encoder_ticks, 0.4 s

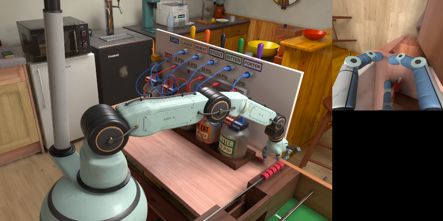R joints 14 78 36 -3 40 -167, 750 -201 34, 34 -14 -93, -84 40 -37, 51, tips 0 -19 145, 8 5 141, -63 36 146. Torso joints 311. Base. Camera -332 -647 844, 57 67 -47, 77 -64 3
2204,2940,2456,2016,2498,154,51,0,-19,145,8,5,141,-63,36,146,311,0,0,2048

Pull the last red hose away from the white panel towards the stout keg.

2196,2900,2497,2036,2522,245,74,0,-53,146,22,12,146,-45,26,146,311,0,0,2048
